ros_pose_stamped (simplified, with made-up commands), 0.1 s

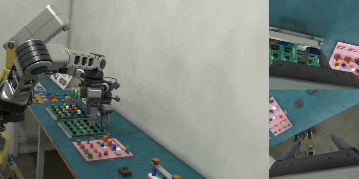R 322 -243 283, 0 0 -100, 0 -100 0, 110. L 481 283 63, 0 0 -100, 23 -97 0, 31. Base. Camera 133 -1406 695, 28 93 -24, 96 -26 12
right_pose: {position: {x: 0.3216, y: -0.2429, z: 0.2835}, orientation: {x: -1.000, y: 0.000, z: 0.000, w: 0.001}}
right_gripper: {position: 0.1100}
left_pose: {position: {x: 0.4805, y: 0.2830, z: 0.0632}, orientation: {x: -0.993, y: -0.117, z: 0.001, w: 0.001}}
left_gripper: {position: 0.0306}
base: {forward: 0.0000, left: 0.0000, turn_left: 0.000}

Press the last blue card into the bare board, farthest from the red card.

right_pose: {position: {x: 0.3215, y: -0.2429, z: 0.2835}, orientation: {x: -1.000, y: 0.000, z: 0.000, w: 0.001}}
left_pose: {position: {x: 0.4805, y: 0.2833, z: 0.0626}, orientation: {x: -0.993, y: -0.118, z: 0.001, w: 0.001}}
left_gripper: {position: 0.0006}
base: {forward: -0.0001, left: 0.0000, turn_left: 0.000}
